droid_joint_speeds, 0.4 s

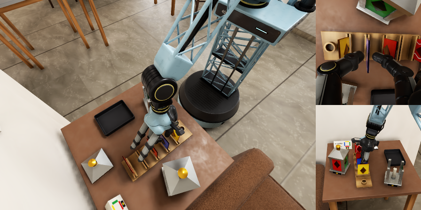R joints -21 51 -16 91 39 37 -15, 812 185 121, 10 20 -97, 99 -8 9, 16, tips 0 -21 176, 30 124 157, 0 18 178, -30 123 159. Torso joints 589. Camera 949 326 718, -31 -39 -87, -76 65 -2

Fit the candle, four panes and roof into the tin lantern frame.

[0.00, 0.00, 0.00, -0.01, 0.00, 0.00, 0.00, 0.95, 0.000, 0.012, 0.000, 0.000, 0.000, 0.000, 0.000, -0.010, -0.001, 0.000, 0.000, 0.000, 0.000]
